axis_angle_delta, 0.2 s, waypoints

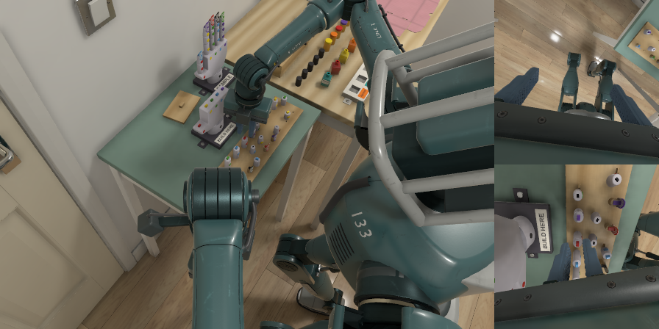R 373 -276 78, 0 0 -100, -100 5 0, 20. L 316 156 310, 0 0 -100, 0 -100 0, 110. Base. Camera 259 336 877, 9 -53 -84, -97 -25 5

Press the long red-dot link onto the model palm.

right position: -0.1 0.5 -2.2; rotation: -0.01 0.11 -0.99 0.3
left position: 0.0 0.0 0.0
base: 0.0 0.0 0.0
